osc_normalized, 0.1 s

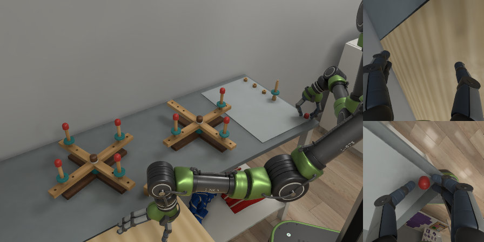R 186 -448 26, 0 0 -100, -100 -5 0, 33, tips 0 -26 145, 12 24 146, -12 25 147. L 673 472 135, 49 20 -85, -78 -33 -53, 126, tips 0 75 145, 12 -74 147, -12 -74 147. Base. Camera 398 1017 1033, 22 -76 -62, -96 -29 1

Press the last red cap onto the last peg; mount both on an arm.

[0.001, -0.003, -0.001, 0.006, 0.003, 0.000, 0.72, 0.000, 0.035, 0.000, 0.000, -0.035, 0.000, 0.000, -0.038, 0.000, 0.000, 0.000, 0.000, 0.000, 0.000, 0.000, -1.00, 0.000, 0.000, 0.000, 0.000, 0.000, 0.000, 0.000, 0.000, 0.000, 0.000, 0.000, 0.000]
